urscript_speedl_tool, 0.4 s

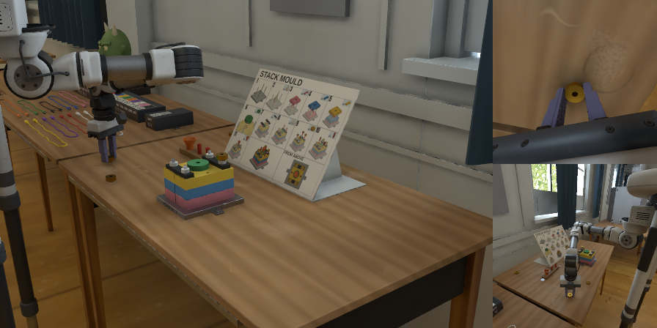R -433 545 1635, 0 100 0, -45 0 -89, 28. Base. Camera 564, -1 33 94, 100 2 0

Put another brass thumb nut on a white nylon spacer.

speedl(in_tool([0.075, 0.017, -0.143, 0.00, 0.00, -0.30]), a=5)
rq_move(255)
set_base([0.000, 0.000, 0.000])
